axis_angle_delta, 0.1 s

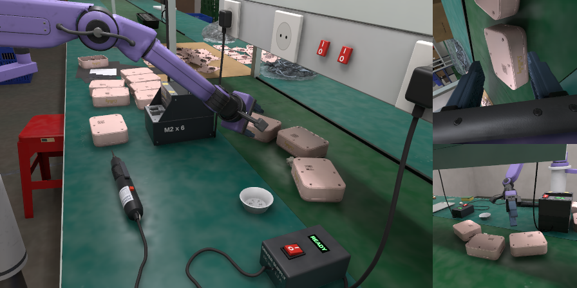R 551 438 80, 20 81 -54, -12 -53 -84, 60. Camera 755 -351 441, -32 82 -47, 92 39 4

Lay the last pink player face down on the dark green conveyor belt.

position: 0.1 -1.8 1.6; rotation: -0.95 0.29 0.06 4.0
